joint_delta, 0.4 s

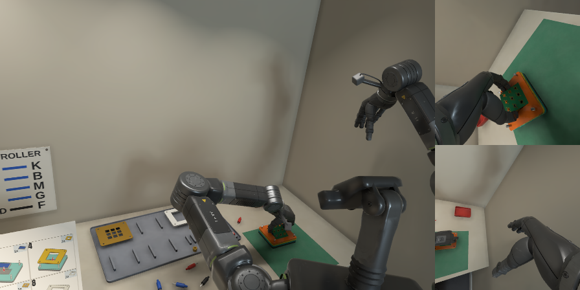R joints 148 8 -78 42 -94 106 -145, 545 -86 1293, 0 0 -100, 100 -1 0, 96, tips 15 -12 123, 21 106 124, 4 106 125, -13 107 122, -28 104 102. L joints 119 40 -112 106 71 -43 16, 576 106 845, 28 18 -94, -55 83 -1, 55, tips 15 -11 125, 23 -81 125, 7 -81 125, -10 -41 59, -22 -41 54. Torso joints 163. Base. Camera -459 280 1599, 92 8 -39, 14 -99 10

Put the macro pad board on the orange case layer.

R501499500499500500499500 L499499501500500499501501t500501500i500499500m500499500r500500500l501501501 B500500500
